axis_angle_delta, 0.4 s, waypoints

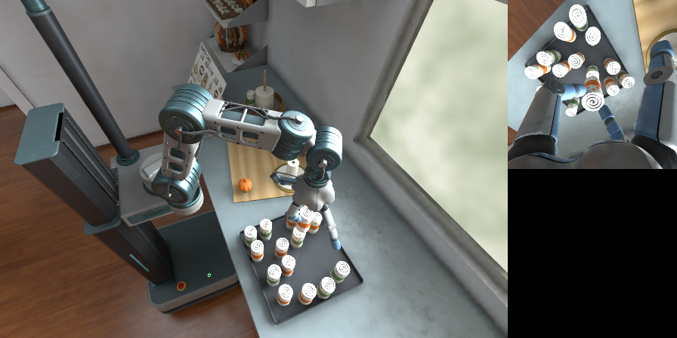R 436 -367 1044, 0 -1 -100, 99 16 0, 39, tips 0 -28 157, 118 0 143, 0 30 158, -119 0 142. Base. Camera 178 -647 1683, 21 59 -78, 93 -36 -2

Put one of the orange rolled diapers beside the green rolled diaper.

position: 1.6 10.2 0.3; rotation: 0.08 0.04 -1.00 6.5; gripper: 2.4; thumb: 0.0 0.2 -0.1; index: 0.1 0.0 -0.1; middle: 0.0 -0.3 -0.1; ring: 0.0 0.0 0.0
base: 0.0 0.0 0.0
